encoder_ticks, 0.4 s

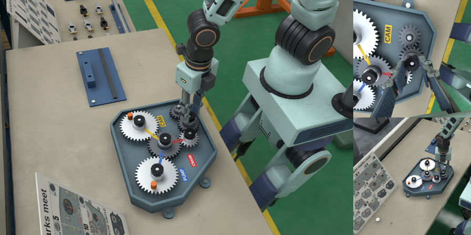R joints -12 9 -19 146 6 26 -127, 298 -32 101, 0 -1 -100, -91 -42 0, 31. Torso joints 405. Base. Camera 605 551 828, -27 -60 -75, -94 34 7
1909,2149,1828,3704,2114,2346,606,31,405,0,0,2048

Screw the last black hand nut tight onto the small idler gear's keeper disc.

1909,2149,1828,3704,2114,2347,606,46,405,0,0,2048
